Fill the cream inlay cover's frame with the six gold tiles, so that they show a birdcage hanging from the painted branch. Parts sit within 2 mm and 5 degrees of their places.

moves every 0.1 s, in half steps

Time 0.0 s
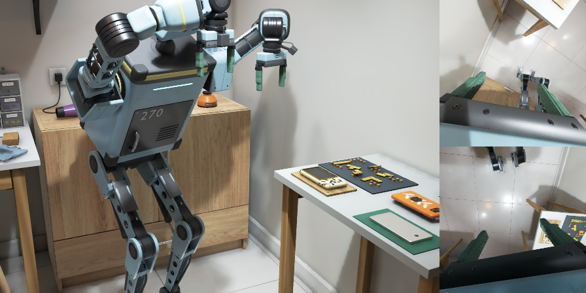C518 R499566630499600500574500568110e432533599 L549589702501600500426501432110e554539779

hold
B500500502
B501499508
B502497516
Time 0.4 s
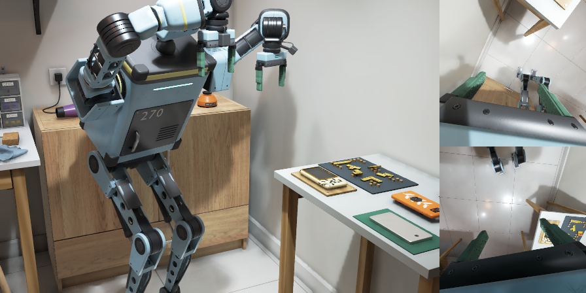C518 R500566631499600500573500569110e433533599 L549589703501600500427501431110e554539780

B503496525
B504495533
B506494540
B507493547
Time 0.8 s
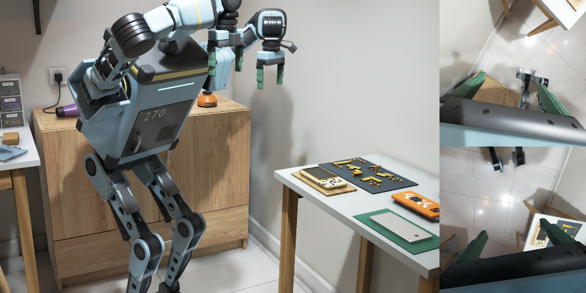C518 R507566635499600500566501575110e443533597 L549589711501600500434500425110e547539788

B507493554
B508492560
B509491565
B509490570
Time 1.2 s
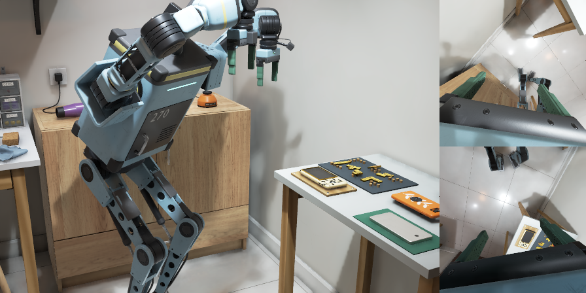C518 R521566646499600500550501586110e464533596 L547589729501600500450500413110e532539802

B510489575
B510489578
B511489581
B511488583
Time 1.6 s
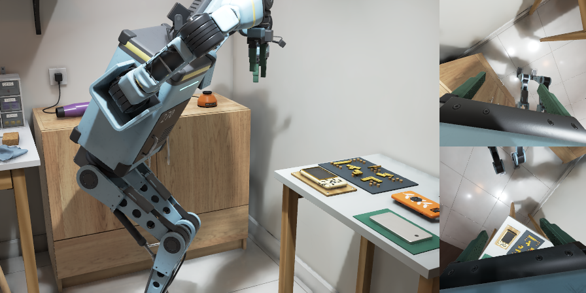C518 R535566662499600500528501596110e490533600 L541589749501600500472500404110e509539816

B512488584
B512488584
B511488583
B511488583
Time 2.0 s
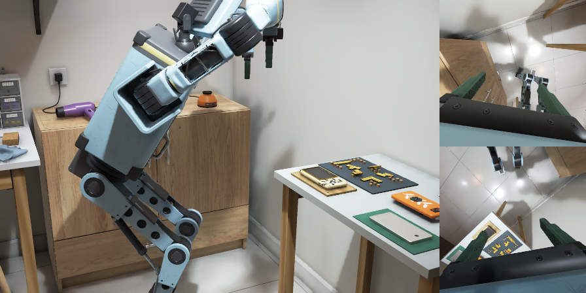C518 R545566682499600499504501600110e517533611 L529589768501600500496500400110e481539825

B511489580
B511490577
B510490573
B509490570
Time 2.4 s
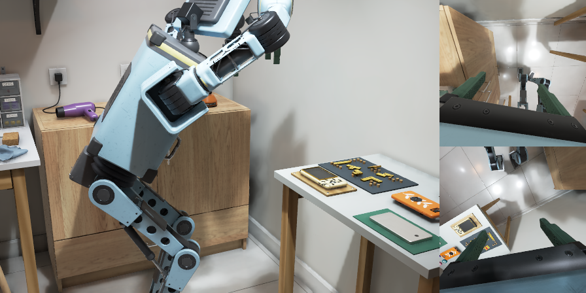C518 R549566703499600499481501598110e538533627 L514589782501600500519500402110e454539828

B508491564
B508492558
B507492552
B506493545
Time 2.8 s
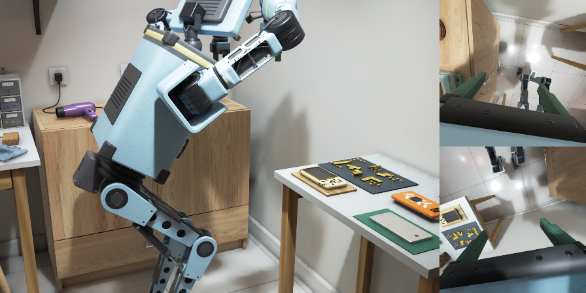C518 R549566718499600499465501594110e552533643 L501589791501600501535500406110e434539825

B505495538
B504496530
B503497522
B502498514
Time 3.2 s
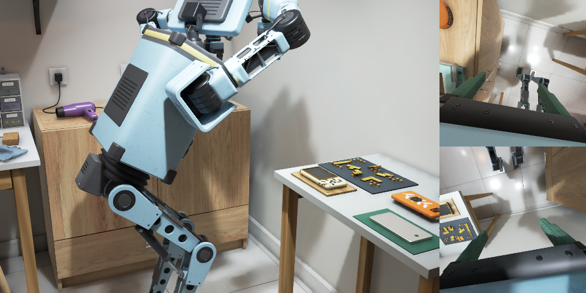C518 R548566725500600499457501590110e558533652 L495589794501600501543500410110e423539822

hold
hold
hold
hold
hold
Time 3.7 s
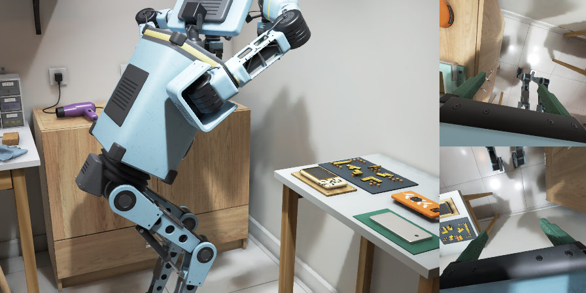C518 R548566726500600499457500590110e559533653 L494589794501600501543500410110e422539822

R508504493500504500460
R517510484498510499460
R533520468496518498460
R547528455495524497460
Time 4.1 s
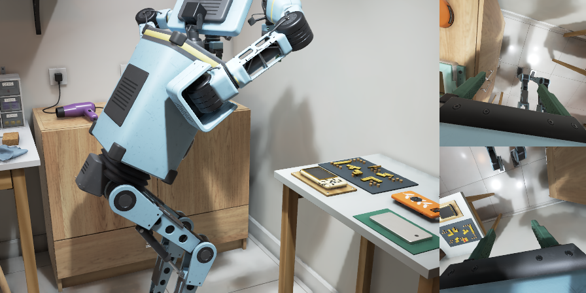C518 R553569721501600498465502594068e560534649 L494589794501600501543500410110e422539822

R561540442493532496461
R566550436494536494500e516518440
R571556431492538494500
R571558431493538492500
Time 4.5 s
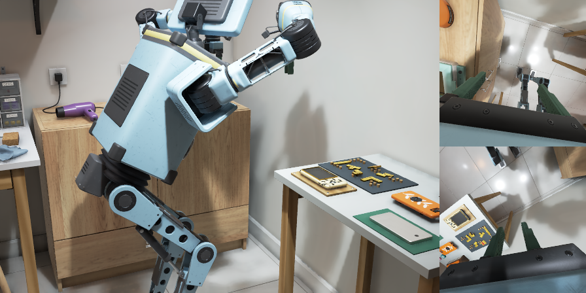C518 R567580707503600492492509599037e564539637 L494589794501600501543500410110e422539822

R572562434493538492500
R572564434495536493500e511530445
R571564431495536493500e508528447
R571562431494538490500e506528451
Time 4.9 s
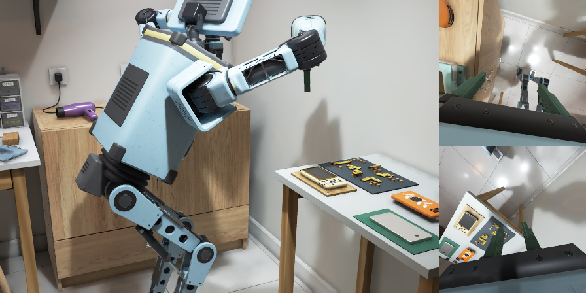C518 R583594692506599486520512597037e567545625 L494589794501600501543500410110e422539822

R570562433494538490500e506532455
R570560433494536490500e504530459
R572562434495536488500e504532463
R572562434496538486500e501530464
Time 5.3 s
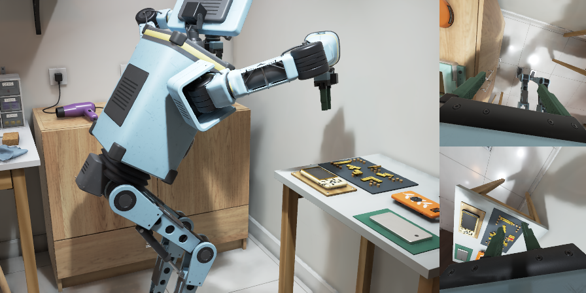C518 R598607678509598480546513588037e568552616 L494589794501600501543500410110e422539822

R570562433497538489500e501530469
R571562431497536489500
R571562431496536486500
R570562433497536485500
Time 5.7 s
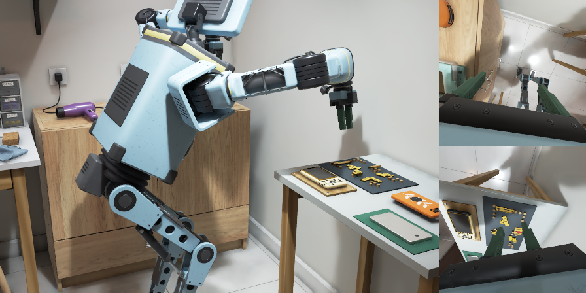C518 R613620663512596474570510571037e568559611 L494589794501600501543500410110e422539822

R572562434497536485500
R570562433497534485500
R563558441498532487500
R554552450499528488500e505522503
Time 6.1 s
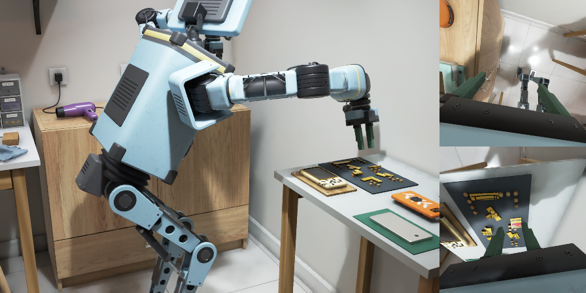C518 R627633649514594469586504551037e569566609 L494589794501600501543501410110e422539822

R538542463498518490500e506516506
R523532478499510493500e504514502
R512522490e504510505
R504514497
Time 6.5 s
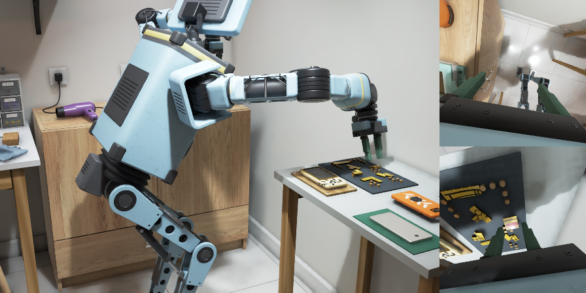C518 R631640645515593468589501545037e570569610 L494589794500600501543501410110e422539822

R499504502500500500500
R499500502
hold
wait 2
R500504496
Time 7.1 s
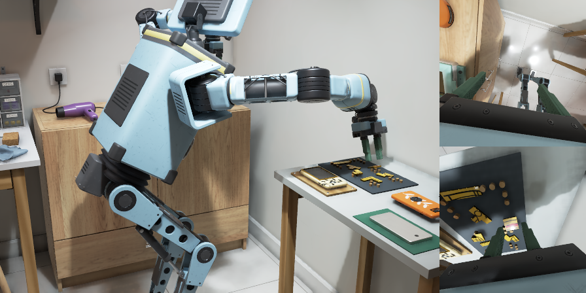C518 R631640645515593468589501545037e570569610 L494589794500600501543501410110e422539822

R498510490
R499514488
R501516489
R504516493
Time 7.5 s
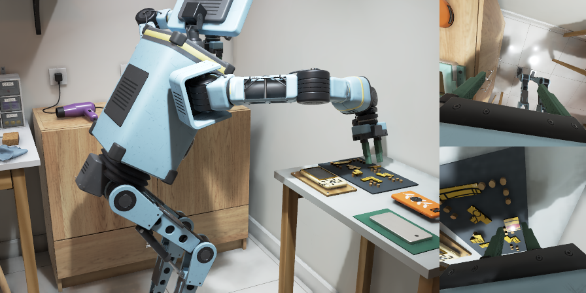C518 R631643643515594468589501545037e570571608 L494589794500600501543501410110e422539822

R503514495
R501508498
R501504498
R501502498
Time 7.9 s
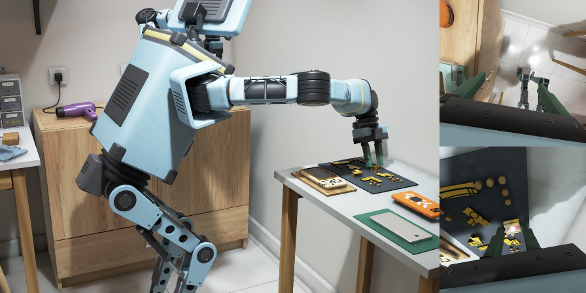C518 R632645643515593468589501545037e570571608 L494589794500600501543501410110e422539822

hold
R500500500500500500490
hold
hold
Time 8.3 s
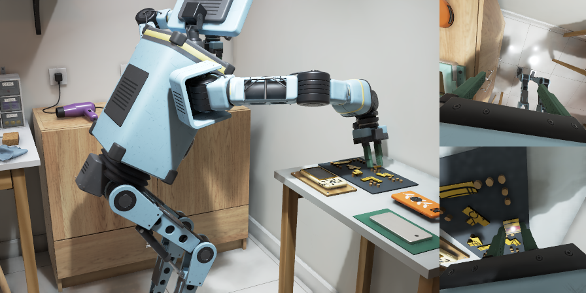C518 R632645642515593468589501545031e570572608 L494589794500600501543501410110e422539822

hold
hold
R500500500500500500494
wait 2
R498492504
R497482505
R495472504
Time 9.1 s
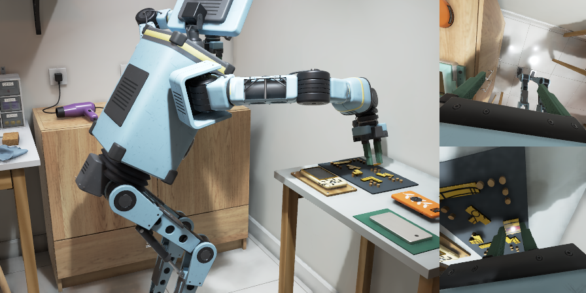C518 R631642643515593468589501545030e570571608 L494589794500600501543501410110e422539822

R491466500501506498500
R477466492506518497500
R458472485513532493500
R439484474518550492500
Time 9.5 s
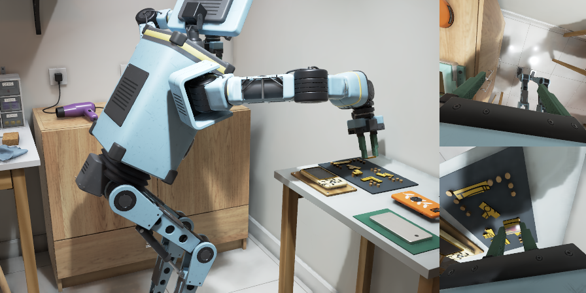C518 R625636641514595471596495529030e567568602 L494589794500600501543500410110e422539822

R423494470522564489500e457498423
R415500468524572490500
R410502465524576493500
R410502465523578494500
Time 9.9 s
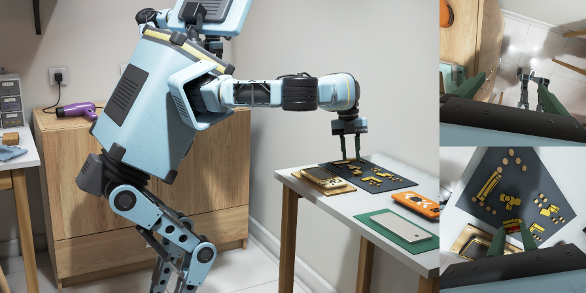C518 R606636634509598482596487475030e557570585 L494589794500600501543500410110e422539822

R410502465522578496500
R410502465521578500500
R410502465520578501500
R419504468517572502500
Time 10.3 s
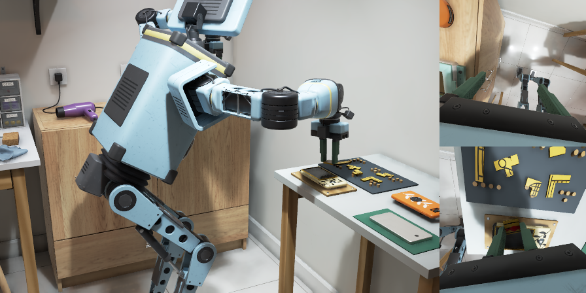C518 R587636627503600494566493425030e541577570 L494589794500600501543500410110e422539822

R431508472514560503500
R451512481512544504500
R469516490507526504500
R486514497503512504500
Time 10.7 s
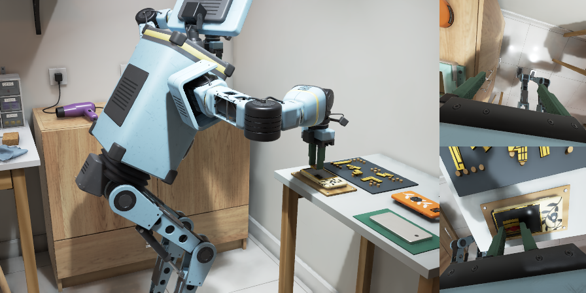C518 R578638623500600500543500410030e530583563 L494589794501600501543500410110e422539822

R496510498
hold
hold
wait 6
R501502503498500499500
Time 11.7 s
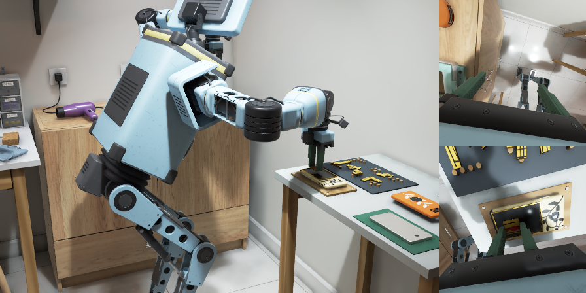C518 R578639623500600500542500409030e530583563 L494589794500600501543501410110e422539822

R501504503
R499504502
R499504502
R499508502
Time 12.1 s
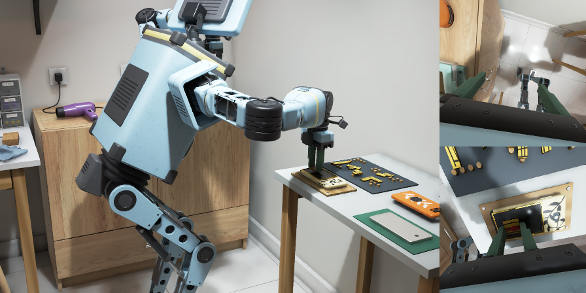C518 R578640624500600499542499409030e530583563 L494589794500600501543501410110e422539822

R500510500
R500508500
R500504500
R500502500
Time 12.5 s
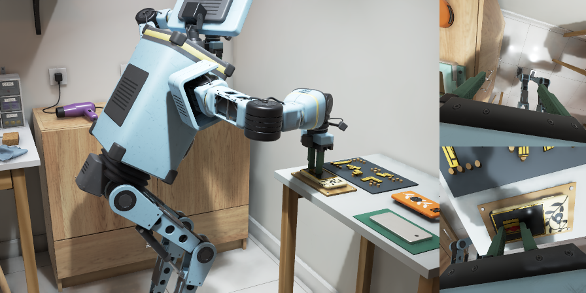C518 R578642624500600499542499409030e530583563 L494589794500600501543501410110e422539822

hold
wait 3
R500500500500500500510
R500500500500500500504
R500498500
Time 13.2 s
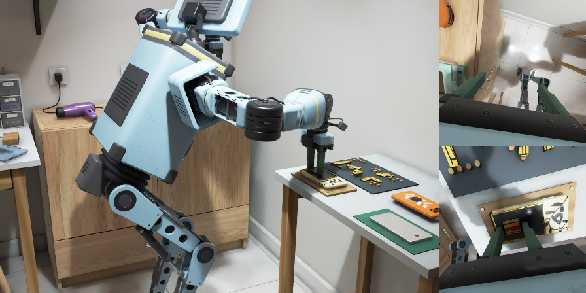C518 R578642624500600499542499409036e530583563 L494589794500600501543501410110e422539822

R500492500
R502484501
R504478500
R515480497
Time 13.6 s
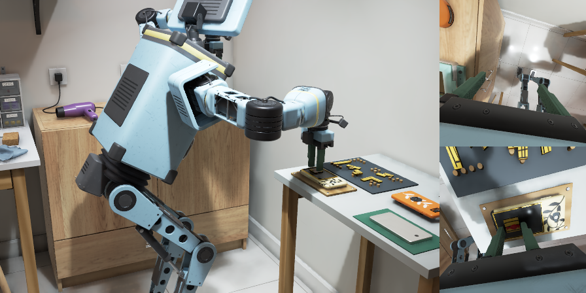C518 R578639624500600499542499409034e531583563 L494589794500600501543501410110e422539822

R532486495500498500500
R556492493500496500518
R577498491500496500500
R592500490500494500500
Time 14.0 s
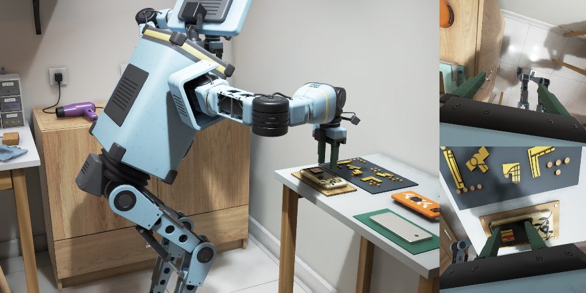C518 R589637622500600499544499410052e536580566 L494589794501600501543501410110e422539822

R596500490500494500500e551472536 Le500500500
R599500489498494499500
R601498486499494497500
R592506488500494500500
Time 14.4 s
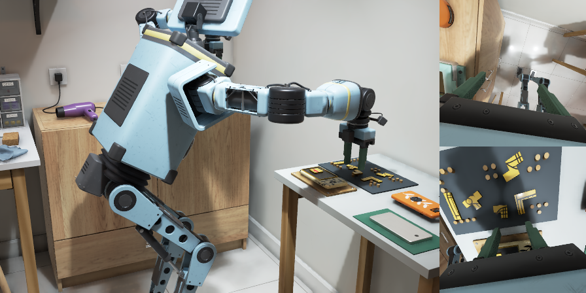C518 R610637620500600499548499412052e548575575 L494589794501600501543501410110e422539822

R584512491500496500500
R566518492498496499500
R544522494
R524520497
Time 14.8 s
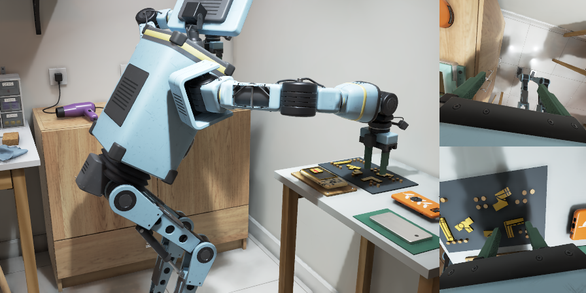C518 R624640618499600498551499414052e556574584 L494589794500600501543501410110e422539822

R509516500501500498500
R500510500
hold
hold
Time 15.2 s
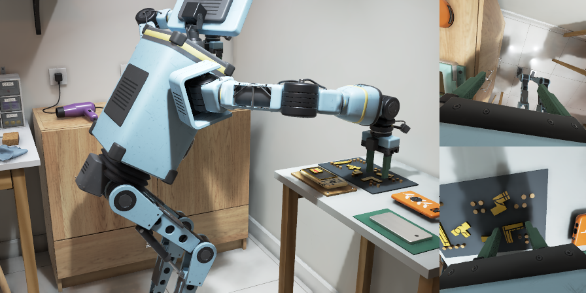C518 R625642618500600499551499414052e557574585 L494589794500600501543501410110e422539822

hold
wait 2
R500504500
R500508500
R499512502502498501500
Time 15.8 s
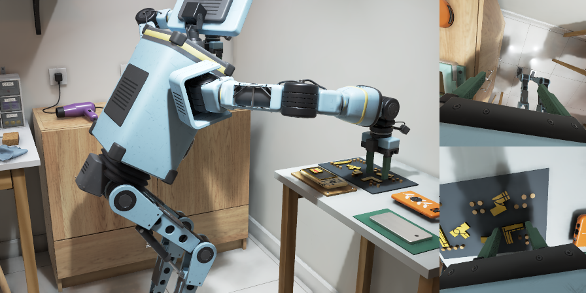C518 R625644618500600499551499414052e557575585 L494589794500600501543501410110e422539822

R499514502
R500512500
R500510500
R500508500
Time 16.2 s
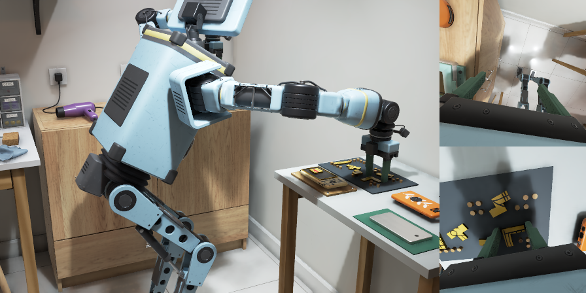C518 R625646618500600500551500414052e557575585 L494589794500600501543501410110e422539822

hold
R500502500
R500500500500500500490
hold
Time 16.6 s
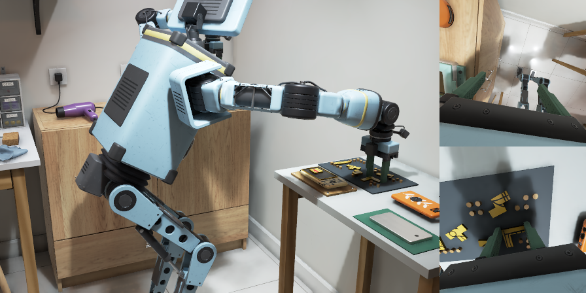C518 R625646618500600500551500414047e557576585 L494589794500600501543501410110e422539822

R500500500
hold
R500500500500500500494
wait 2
R500492500
R500482500
R497472501500498500500
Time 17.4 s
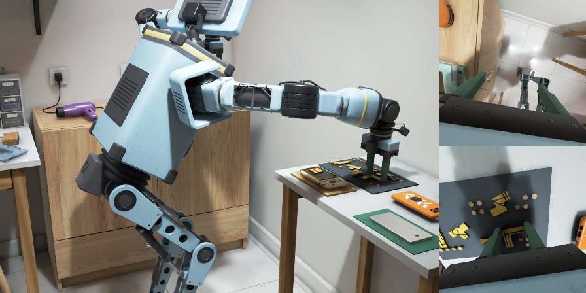C518 R625644618500600500551500414046e557575585 L494589794500600501543501410110e422539822

R490466502500494500500
R474464506500480500500e481488481
R453470511500462500500e472488471
R428482516500440500500
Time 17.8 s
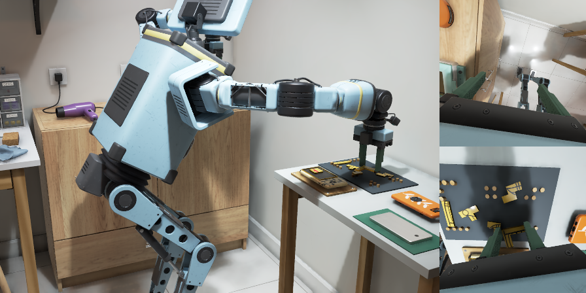C518 R618637620500600500568500427046e553573581 L494589794500600501543501410110e422539822

R408494519499424502500
R400498521499418502500
R395500523499414502500
R394500525499412502500
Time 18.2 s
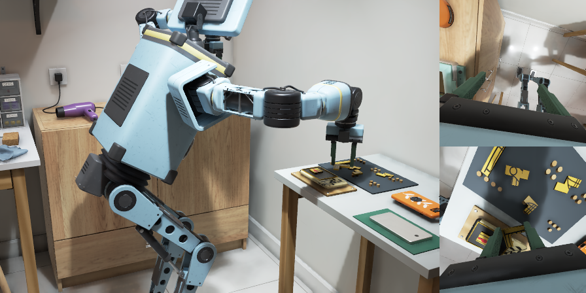C518 R599637624500600499596500472046e543577571 L494589794500600501543500410110e422539822

R394500525499412502500
R405502522499420502500
R418506517501432503500
R441508514501452503500
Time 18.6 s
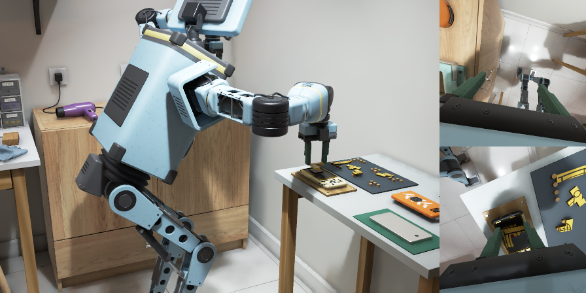C518 R577637629500600499594500534046e535581566 L494589794500600501543500410110e422539822

R464510508499470502500
R484508505500486500500
R495506502
R500504500
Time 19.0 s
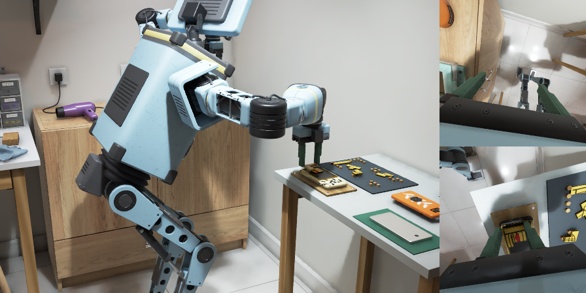C518 R574639630500600499591500543046e533582565 L494589794500600501543501410110e422539822

hold
hold
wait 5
R500502500502498501500
R500504500
